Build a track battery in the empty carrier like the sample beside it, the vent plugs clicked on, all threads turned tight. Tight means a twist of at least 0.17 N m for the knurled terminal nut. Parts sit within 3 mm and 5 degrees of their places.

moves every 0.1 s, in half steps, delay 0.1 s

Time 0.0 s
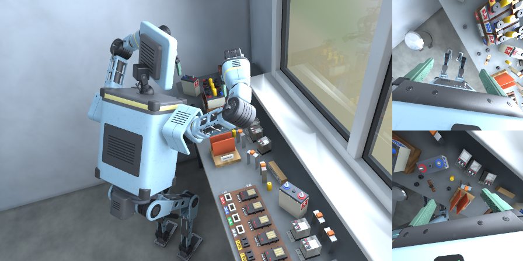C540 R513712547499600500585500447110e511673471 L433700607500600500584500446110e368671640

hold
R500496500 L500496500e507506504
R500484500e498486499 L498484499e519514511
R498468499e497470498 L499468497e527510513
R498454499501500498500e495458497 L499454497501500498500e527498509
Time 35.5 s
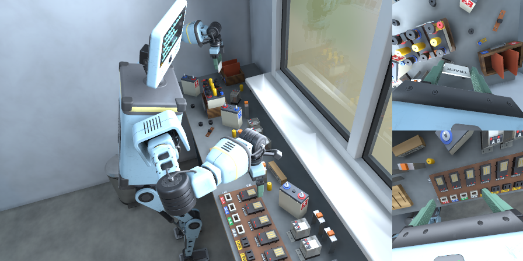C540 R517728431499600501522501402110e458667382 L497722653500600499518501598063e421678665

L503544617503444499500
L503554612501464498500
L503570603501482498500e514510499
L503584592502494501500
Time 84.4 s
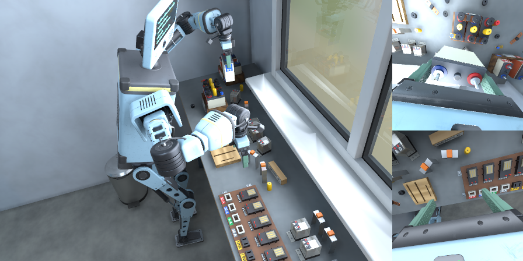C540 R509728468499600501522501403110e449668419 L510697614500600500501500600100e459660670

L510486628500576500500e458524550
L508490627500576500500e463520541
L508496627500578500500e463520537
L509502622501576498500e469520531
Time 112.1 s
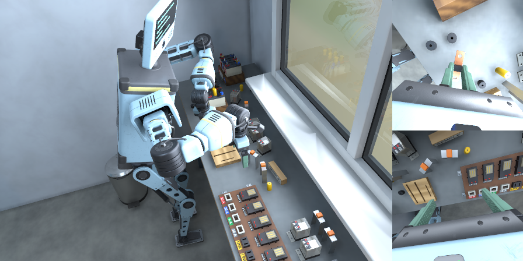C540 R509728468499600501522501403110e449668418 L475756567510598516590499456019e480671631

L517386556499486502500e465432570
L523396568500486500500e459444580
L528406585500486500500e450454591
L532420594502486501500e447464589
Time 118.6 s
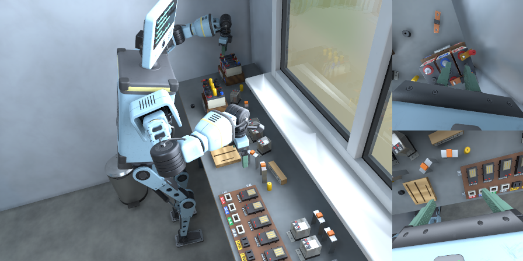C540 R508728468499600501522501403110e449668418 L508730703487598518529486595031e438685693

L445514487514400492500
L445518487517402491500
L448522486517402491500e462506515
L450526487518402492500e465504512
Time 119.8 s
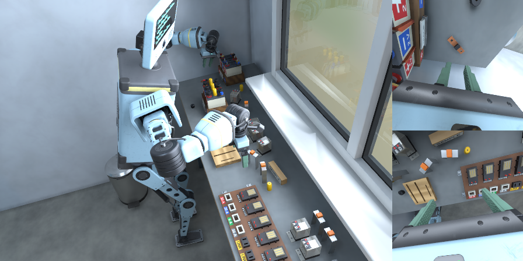C540 R508728468499600501522501403110e449668418 L477749696469594515415480451031e417694701

L486550497531412494500e505508499
L492538498524434495500
L497522498513464498500
L500506500505484499500
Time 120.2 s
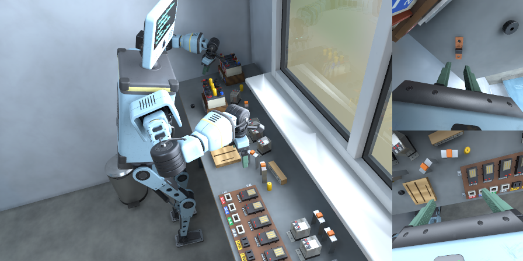C540 R509728468499600501522501403110e449668418 L474759695464592514454496411031e418695700

L500504500503492499500
L505504496503496499500e499528497
L508502493504496498500e499554493
L502506497503494499500e494566490
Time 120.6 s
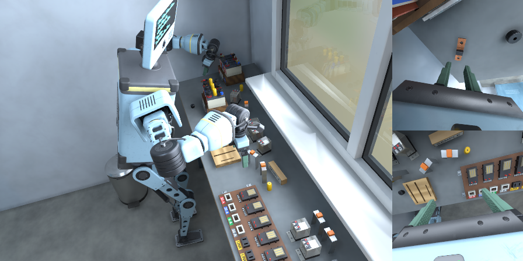C540 R508728468499600501522501403110e449668418 L475760695464592514460499408031e418701700

L493506505503490499500e490562490
L490506506502492501500e492540493
hold
hold
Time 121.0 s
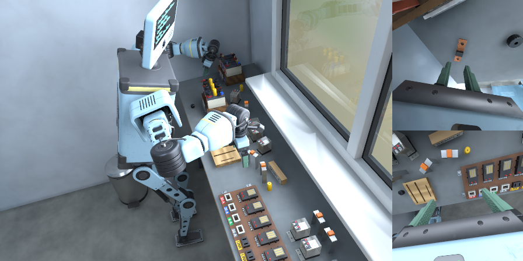C540 R508728468499600501522501403110e449668418 L473761695464592514465500406031e417710698

hold
hold
hold
L500508500
L500516500
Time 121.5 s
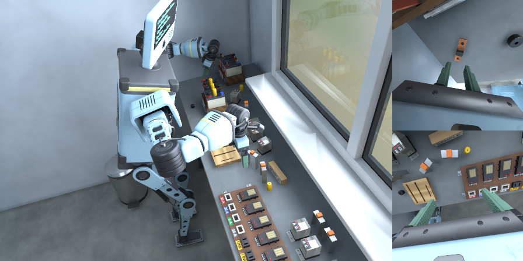C540 R508728468499600501522501403110e449668418 L474761695464592514465500406031e417710698

L501530498
L501540498498500499500
L500544500
L500538500
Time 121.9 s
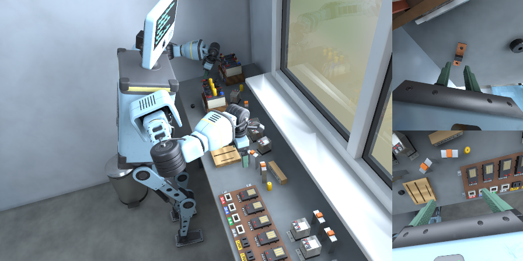C540 R508728468499600501522501403110e449668418 L474767695464592513465500406031e417712698

L501526498
L500516500
hold
hold
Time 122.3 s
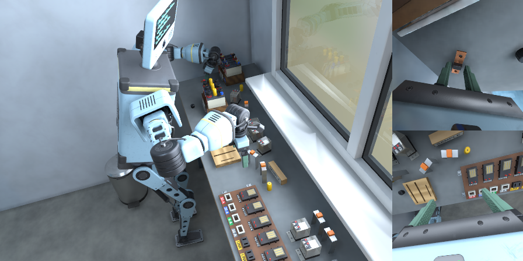C540 R509728468499600501522501403110e449668418 L474773695464592513465499406031e417714697

L500500500500500500469
hold
hold
hold
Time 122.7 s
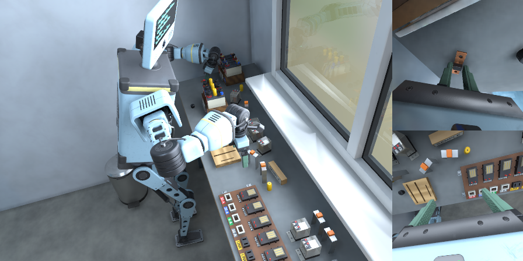C540 R509728468499600501522501403110e449668418 L474773695464592513465499406019e417714697

hold
hold
L503484499500504500500
L507462499498512499500
L523430499496532495500
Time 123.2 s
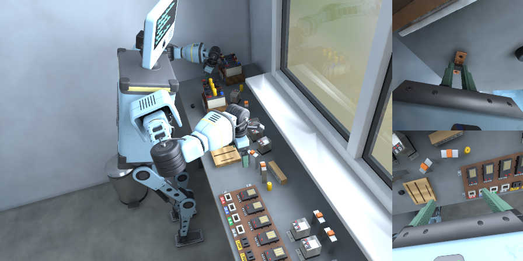C540 R509728468499600501522501403110e449668418 L475769695465593514461499408019e417713697

L541404496497552494500
L560388492499568495500e533450503
L572390490499576497500e545430502
L584392490503578499500e553422496
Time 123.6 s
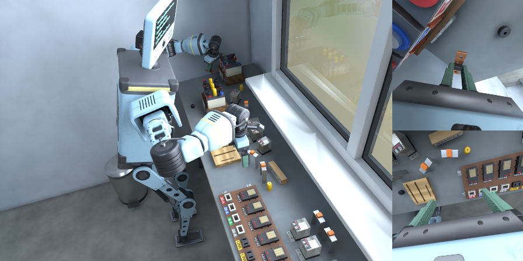C540 R508727468499600501522501403110e449668418 L484750694476594524428500430019e421706698

L587402489505574503500e557424489
L590420487506560501500e562428480
L586452487505542503500e561442473
L563480490504522500500e545468477
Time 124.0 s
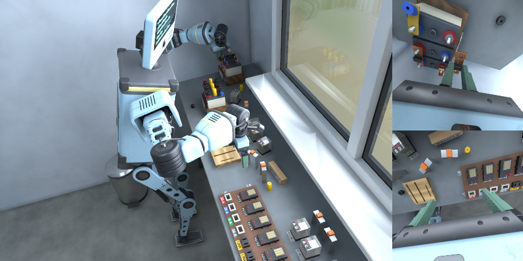C540 R508728468499600501522501403110e449668418 L505730691490593537403500476019e437687694

L538504494
L514512499
L503502499498500499500
hold
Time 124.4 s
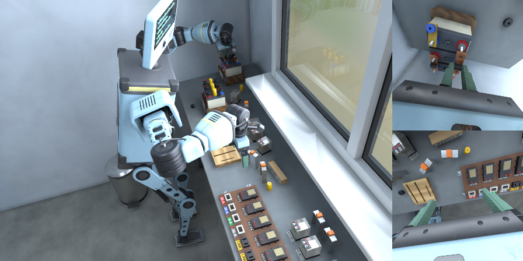C540 R509728468499600501522501403110e449668418 L510731690492592538402500479019e441686692

hold
hold
hold
L500504500
L500508500
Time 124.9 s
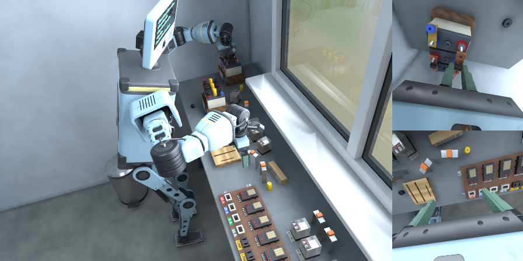C540 R509728468499600501522501403110e449668418 L510731690492592537402500479019e441687692

L500514500
L500520500
L500526500
L500526500
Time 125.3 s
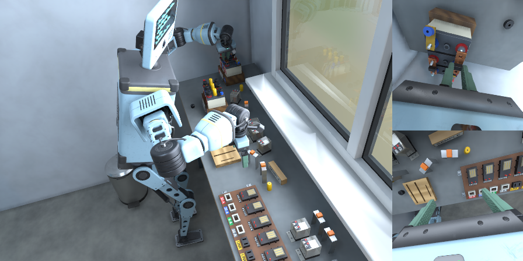C540 R508728468499600501522501403110e449668418 L510735690492592537402500479019e440688692

L500520500
L500514500
hold
hold
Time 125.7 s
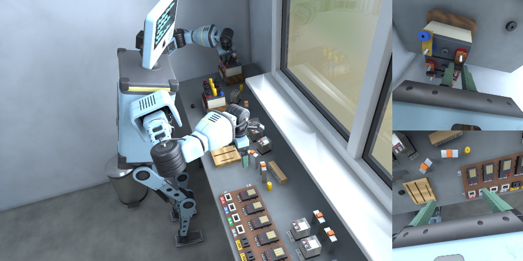C540 R508728468499600501522501403110e449668418 L510738690492592537402500479019e440690692

L500502500502500501510
L500502500502500501507
hold
hold
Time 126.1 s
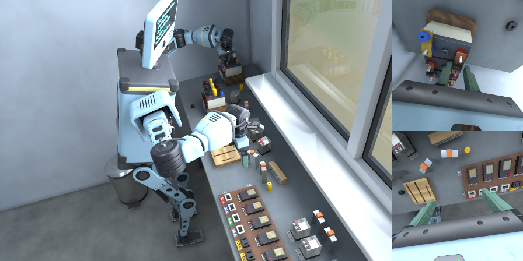C540 R509728468499600501522501403110e449668418 L510739690492592538402500479026e441690692

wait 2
L503488499
L506474494498500499508
L523460476494500499500
L543456453489500499500
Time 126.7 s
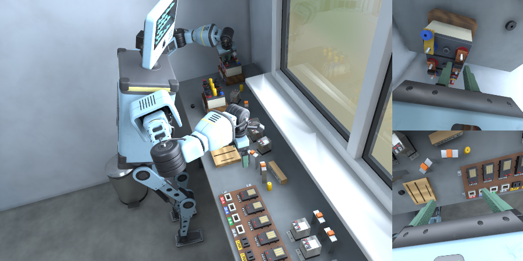C540 R508728468499600501522501403110e449668418 L511735689492593537402500479034e443688691

L566470429484500496500
L579496414480500495500
L584522410480500495500
L583540411480500495500
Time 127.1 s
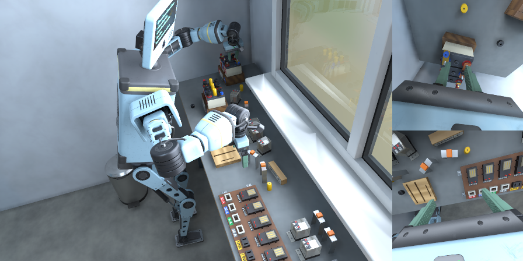C540 R508728468499600501522501403110e449668418 L525731673494597525402500479034e457688680

L575562416478500494500
L568580426478500494500
L552592445481500494500
L537596459482500495500
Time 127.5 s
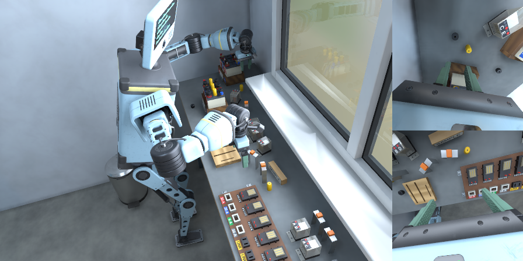C540 R508728468499600501522501403110e449668418 L541745655497600509402499479034e468696667

L520578477487500495500
L510550490490500497500
L504522498
hold
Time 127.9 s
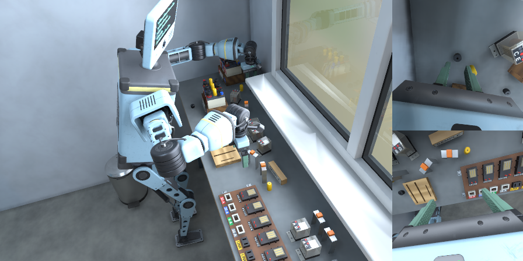C540 R509728468499600501522501403110e449668418 L545759651499600500402499478034e469702663

L500500500
hold
hold
L500508500
L499516502
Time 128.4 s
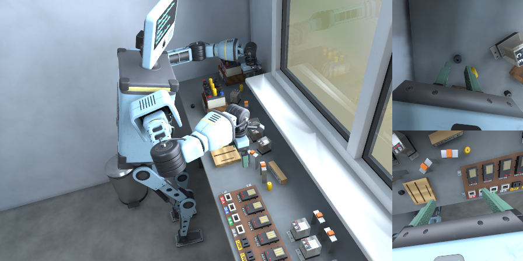C540 R509728468499600501522501403110e449668418 L545760651500600500402500479034e469702664

L499532502
L500542500498502499500
L500544500
L502536501
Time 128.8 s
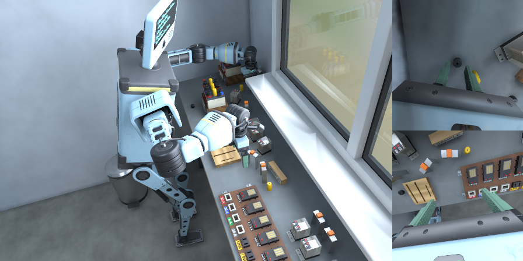C540 R508728468499600501522501403110e449668418 L545767651500600499402500479034e469705663

L500528500
L500516500
L500506500
hold
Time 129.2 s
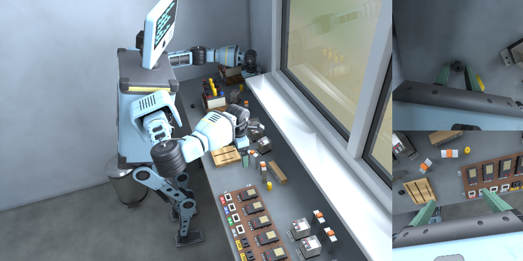C540 R509728468499600501522501403110e449668418 L545772651500600499402500479034e469708662

hold
L500500500500500500466
hold
hold
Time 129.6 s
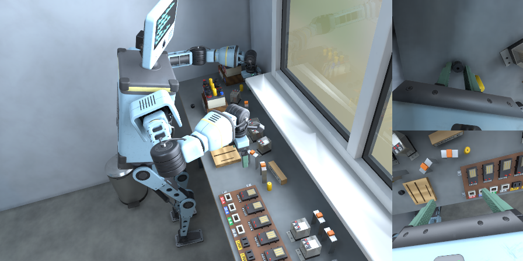C540 R509728468499600501522501403110e449668418 L545772651500600499402500479023e469708662

hold
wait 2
L499486502500498500500
L500466504500494500500
L498434508500482500500
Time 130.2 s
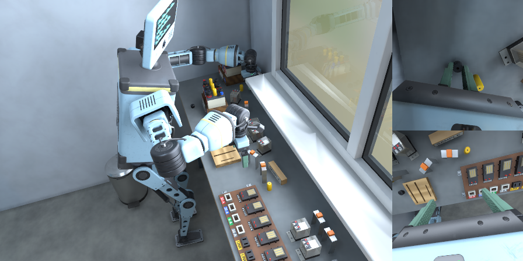C540 R509728468499600501522501403110e449668418 L545769652500600499403500477022e469706663

L494408515500470500500
L488390530500460500500
L484388544500454500500e484442532
L478394559500450500500
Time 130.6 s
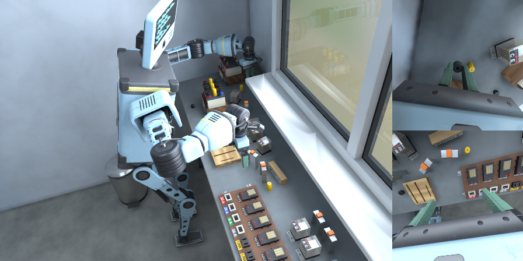C540 R508728468499600501522501403110e449668418 L543747658501600500413500451022e466696669

L473404572500450500500
L468418585499450502500
L464430595499452502500
L460444604502452501500
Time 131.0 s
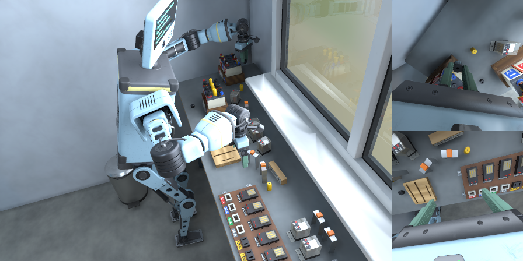C540 R508728468499600501522501403110e449668418 L537730673500600499433500426022e462689675

L458456610502450501500
L459474612500450500500
L459492612500452500500
L462516603500454500500
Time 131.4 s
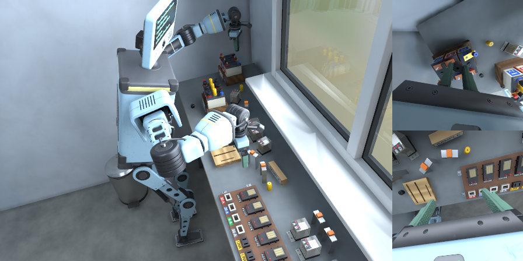C540 R508728468499600501522501403110e449668418 L528722697500600499465500406022e455684681

L467536587502458501500
L477542556502468501500
L489532531501480498500
L496518511500490500500
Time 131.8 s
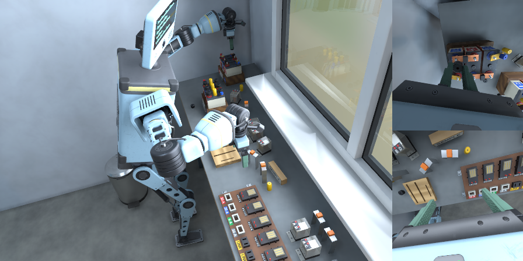C540 R509728468499600501522501403110e449668418 L522729713500600500494500400022e451686685

hold
L501500498
hold
hold
L501504498501498498500
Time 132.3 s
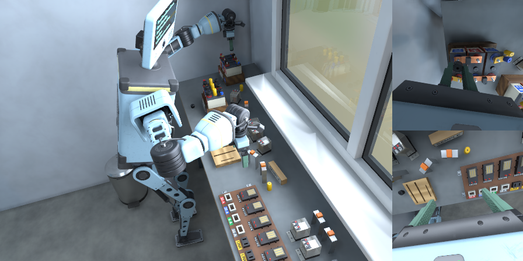C540 R509728468499600501522501403110e449668418 L522730714500600500495500400022e452686684

L501508498501494498500
L501512498500492500500
L501518498500492500500
L501522498500494500500
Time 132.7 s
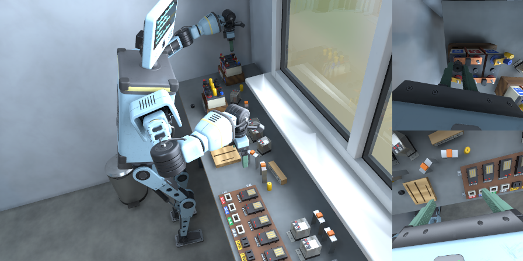C540 R508728468499600501522501403110e449668418 L522732713501600500499500400022e451687685

L500520500
L500516500
L501512498
hold
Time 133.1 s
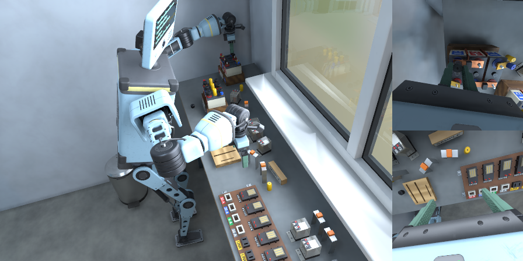C540 R509728468499600501522501403110e449668418 L522736713501600500502500400022e450689685

hold
hold
L500502500500546500500
L500502500500594500500
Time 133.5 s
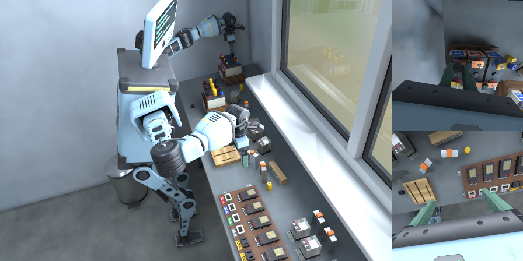C540 R508728468499600501522501403110e449668418 L522736713501600500498500400022e450689685

L502502501500614500500
L502502501500616500500
L502502501500616500500
L503502499500616500500
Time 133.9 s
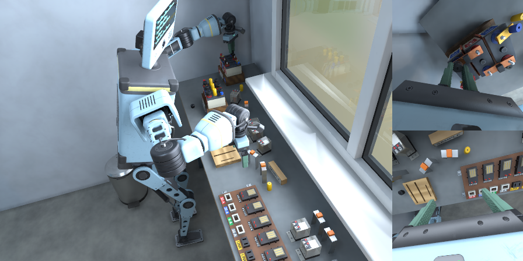C540 R508728468499600501522501403110e449668418 L522736713501600500425500434022e451689685

L503502499500616500500
L503502499500618500500
L503502499500616500500
L503502499500616500500
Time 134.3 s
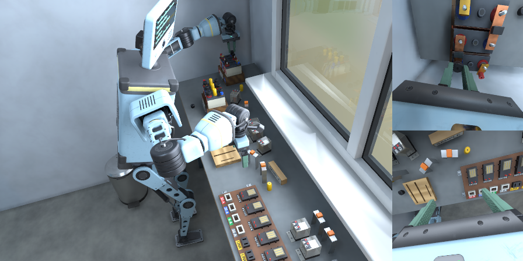C540 R508728468499600501522501403110e449668418 L523736713500600499401500514022e452688684

L503502499500616500500
L503502499498616499500
L503502499498614499500
L503502499500616500500
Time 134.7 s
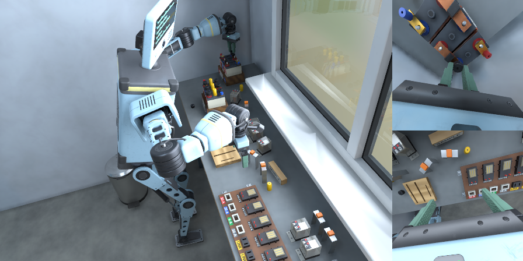C540 R508728468499600501522501403110e449668418 L523736713500600499445501583022e452688684

L503502499500618500500
L503502499498620499500
L503502499498622499500
L501502498498622499500
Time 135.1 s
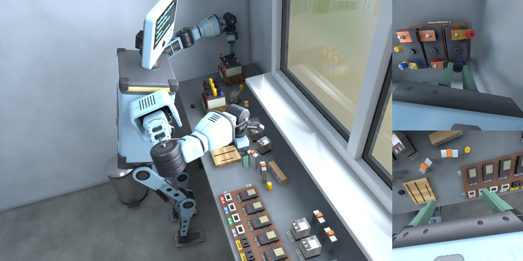C540 R508728468499600501522501403110e449668418 L523736713499600499528501596022e452688684

L501502498498622499500
L501502498500622500500
L501502498500620500500
L501502498500620500500
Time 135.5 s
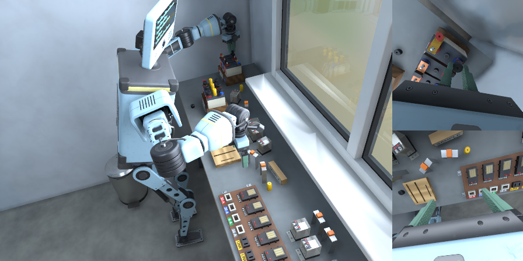C540 R508728468499600501522501403110e449668418 L523736713500600500588500548022e451688684

L501502498500620500500
L501502498499622502500
L501502498499622502500
L501502498500620500500
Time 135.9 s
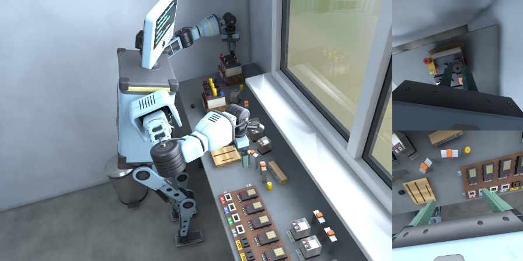C540 R508728468499600501522501403110e449668418 L522736713500600500592500462022e451688685

L501502498500600500510
L501502498500556500509
L500502500
L499500502500502500500
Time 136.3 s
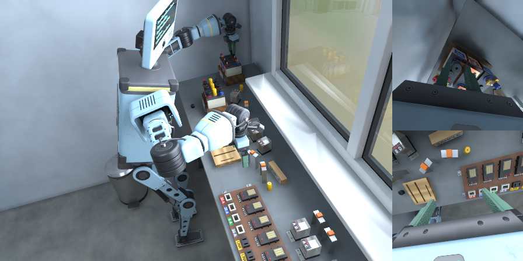C540 R509728468499600501522501403110e449668418 L523737713500600501547500412032e450688685

L499500502500482500500
L502498501500438500500
L502498501500402500500
L500498500500390500500
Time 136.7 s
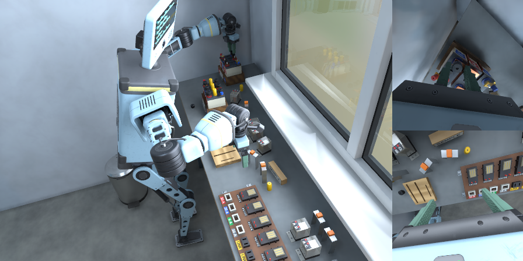C540 R508728468499600501522501403110e449668418 L523736713500600501570500429031e451688685

L500500500500386500500
L500500500500386500500
L500500500500388500500
L500500500500386500500
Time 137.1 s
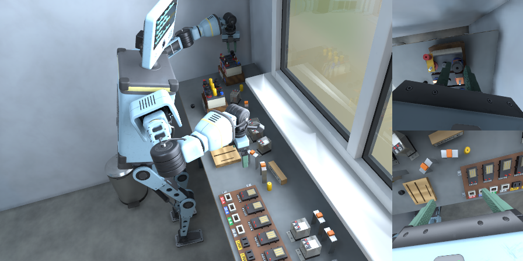C540 R508728468499600501522501403110e449668418 L523736713499600500600501505031e452688684

L500500500500388500500
L500500500500386500500
L500500500500386500500
L500500500500388500500
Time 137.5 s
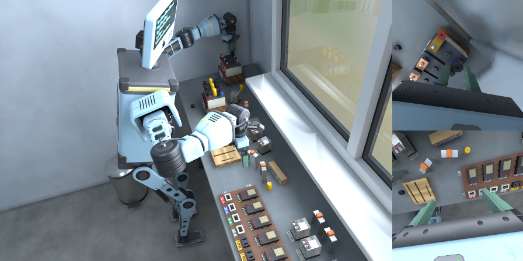C540 R508728468499600501522501403110e449668418 L523736713499600499562501578031e452688684

L500500500500388500500
L500500500500386500500
L500500500500386500500e495494504
L500500500502386501500
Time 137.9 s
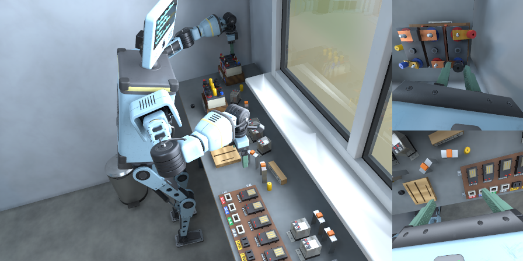C540 R509728468499600501522501403110e449668418 L523736713500600499483501599031e452688684

L500500500502386501500
L500500500500388500500
L500502500500388500500
L500500500500386500500
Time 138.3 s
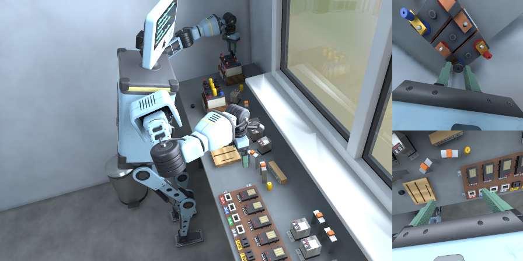C540 R508728468499600501522501403110e449668418 L523736713500600499421501561031e451688685

L500500500500386500500
L500500500500388500500
L500502500500386500500
L499500502500386500500
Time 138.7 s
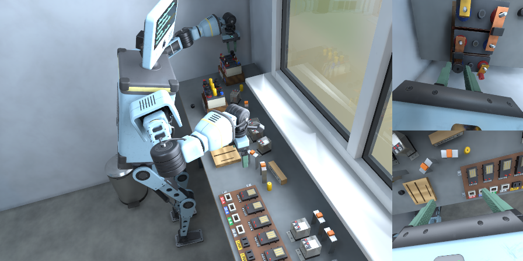C540 R508728468499600501522501403110e449668418 L523736713501600499404501471031e451689685

L499500502500386500500
L500500500500386500500
L501500498500406500469
L500500500500448500500
